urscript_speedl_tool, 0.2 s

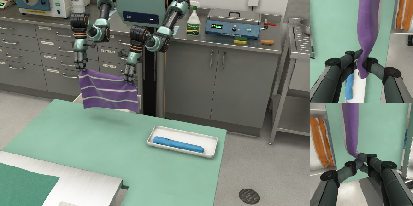R -358 760 1475, 1 95 -32, -27 -31 -91, 0, tips 0 -6 144, 12 2 147, -12 2 146. L -117 786 1401, -21 95 -22, 28 27 92, 0, tips 0 7 146, 12 -3 147, -12 -5 148. Base. Camera 1884, 1 55 84, 100 -1 0

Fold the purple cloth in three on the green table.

speedl(in_tool([0.005, 0.007, 0.004, 0.00, 0.00, 0.00]), a=5) # right
rq_move(255) # right
set_thumb([0.000, 0.000, 0.000]) # right
set_index([0.000, 0.000, 0.000]) # right
set_middle([0.000, 0.000, 0.000]) # right
speedl(in_tool([0.000, 0.000, 0.000, 0.00, 0.00, 0.00]), a=5) # left
rq_move(255) # left
set_thumb([0.000, 0.000, 0.000]) # left
set_index([0.000, 0.000, 0.000]) # left
set_middle([0.000, 0.000, 0.000]) # left
set_base([0.000, 0.000, 0.00])
